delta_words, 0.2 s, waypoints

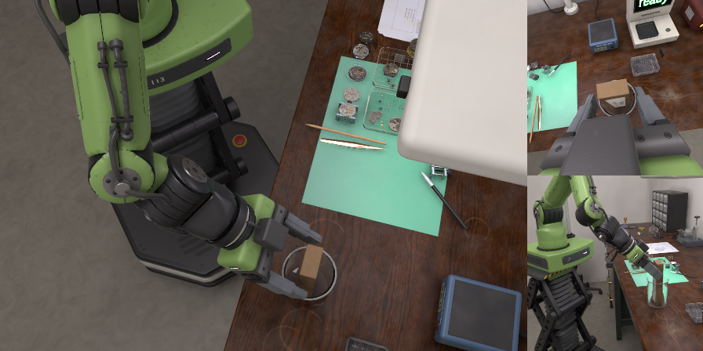R 30 707 185, 67 71 -20, -28 0 -96, 70. Camera 840, -3 91 41, 100 3 0

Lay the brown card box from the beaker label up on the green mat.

R left 1 up 1 away 1 tipaway 0 close 28
